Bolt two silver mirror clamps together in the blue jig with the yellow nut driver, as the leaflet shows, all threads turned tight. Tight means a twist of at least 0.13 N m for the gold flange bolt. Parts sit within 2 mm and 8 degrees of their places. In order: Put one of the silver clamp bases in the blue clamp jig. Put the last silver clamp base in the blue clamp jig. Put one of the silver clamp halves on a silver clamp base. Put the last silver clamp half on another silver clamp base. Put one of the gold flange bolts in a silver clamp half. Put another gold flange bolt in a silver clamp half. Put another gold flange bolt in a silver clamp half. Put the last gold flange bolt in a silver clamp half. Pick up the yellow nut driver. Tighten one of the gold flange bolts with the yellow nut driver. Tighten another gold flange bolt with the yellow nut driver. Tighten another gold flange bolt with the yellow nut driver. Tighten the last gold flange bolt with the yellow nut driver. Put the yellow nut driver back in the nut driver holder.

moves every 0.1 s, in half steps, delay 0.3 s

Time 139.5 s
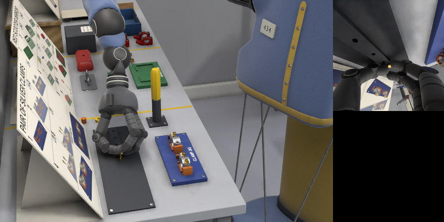C529 R465694546503576435593474473000t500490658i515513660m485506660e425587696

Ri500498499
hold
hold
R502496499
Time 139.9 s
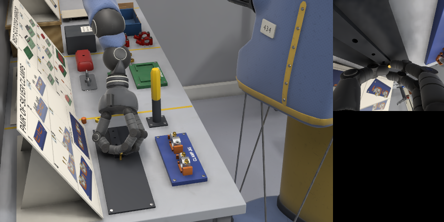C529 R465694546503576435593474473000t500490658i515513660m485505660e425587696

R503494500
R503488500
R503486500
R502484499
R502486499
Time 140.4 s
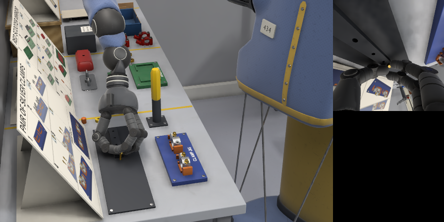C529 R465694546503576435593474473000t500490658i515512660m485505660e425586696

R503488500
R503492500
hold
hold
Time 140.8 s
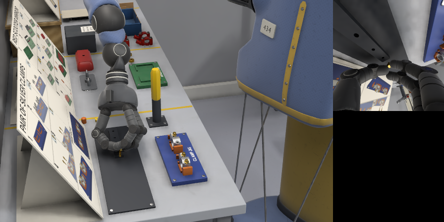C529 R464691546503576435593474473000t500490658i515512660m485505660e425585697

hold
R504496499
hold
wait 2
R502494499
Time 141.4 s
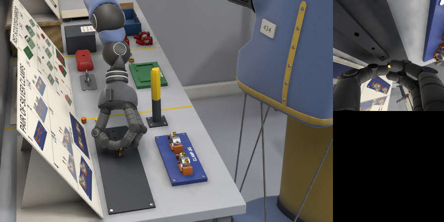C529 R465691546503576435593474473000t500490658i515512660m485505660e425585697

R502488499
R503480500
R503472500
R504466499e507480510
R506466498502498499500
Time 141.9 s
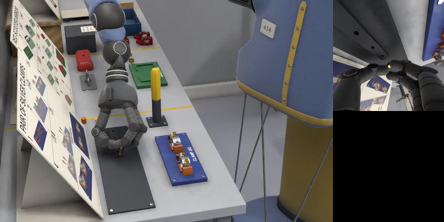C529 R465689546503576435593474473000t500490658i515512660m485505660e426584697

R514470499506496501500
R520478500511492502500
R533484501517488503500
R543490501521486505500t500500501
